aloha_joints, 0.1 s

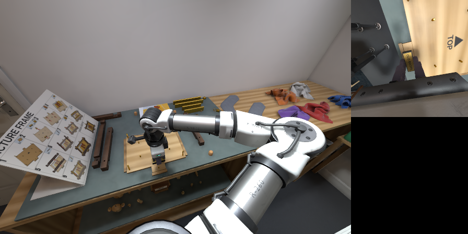R joints 76 104 -88 134 -78 82 -32, 581 -48 928, 0 -1 -100, 100 0 0, 21. Torso joints 628. Base. Camera 252 -25 1430, 74 -23 -64, -30 -96 0
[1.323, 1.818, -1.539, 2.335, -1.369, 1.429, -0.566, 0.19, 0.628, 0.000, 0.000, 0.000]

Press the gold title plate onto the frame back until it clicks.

[1.320, 1.809, -1.561, 2.339, -1.390, 1.419, -0.561, 0.00, 0.628, 0.000, 0.000, 0.000]
